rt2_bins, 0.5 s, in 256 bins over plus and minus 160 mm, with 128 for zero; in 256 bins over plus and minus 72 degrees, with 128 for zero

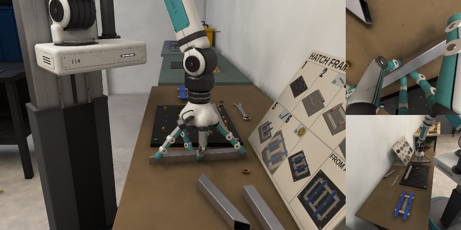R 520 129 883, 0 0 -100, -84 54 0, 29, tips 0 -22 147, 112 -36 129, 13 18 147, -13 18 147, -112 -36 129. Base. Camera 1029 -380 1255, -72 60 -34, 64 77 -1

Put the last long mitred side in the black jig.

0 128 127 127 128 128 128 249 128 150 110 123 130 133 117 113 114 139 113 114 133 130 133 128 128 128
